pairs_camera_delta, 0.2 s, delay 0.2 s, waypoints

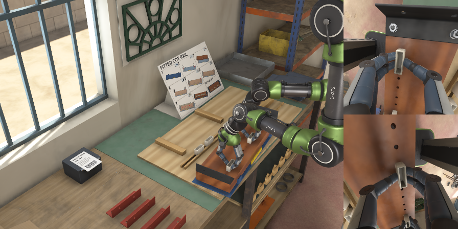R 349 96 1593, 21 90 38, 80 6 -59, 10, tips 0 -12 142, 12 15 147, -12 15 147. L 233 195 1439, 9 93 34, -83 -12 54, 10, tips 0 12 142, 12 -16 146, -12 -15 147. Base. Camera 1033, -2 -84 -54

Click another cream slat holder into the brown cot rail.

R: position x=+1 y=-1 z=-1 rotation rx=+0.1 ry=+0.2 rz=-0.1 grip=-10 thumb thumb_x=+0 thumb_y=+27 thumb_z=-15 index index_x=+0 index_y=-28 index_z=-14 middle middle_x=+0 middle_y=-26 middle_z=-12 | L: position x=-1 y=-1 z=-1 rotation rx=-0.3 ry=+0.6 rz=-0.1 grip=-10 thumb thumb_x=+0 thumb_y=-26 thumb_z=-14 index index_x=+0 index_y=+26 index_z=-12 middle middle_x=+0 middle_y=+28 middle_z=-13 | base forward=+0 left=+0 turn_left=+0.0
